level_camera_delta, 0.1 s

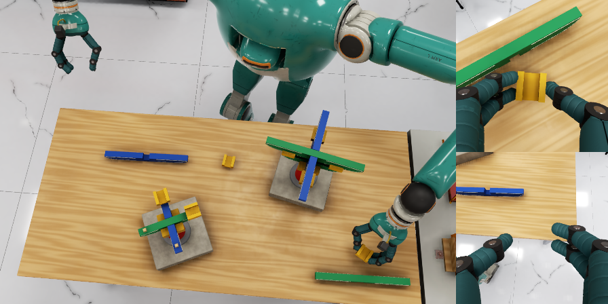R -413 956 630, 3 81 -58, -100 1 -4, 47, tips 0 -32 145, 12 31 147, -12 31 147. L 356 1113 152, -29 88 -39, -80 0 60, 30, tips 0 23 145, 12 -24 146, -12 -24 146. Base. Camera 1168, -1 93 37, 100 1 0

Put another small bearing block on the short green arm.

R500500500500500500501t500500500i500500500m500500500 L459471501500505500485t500493498i500505499m500504499 B500500500
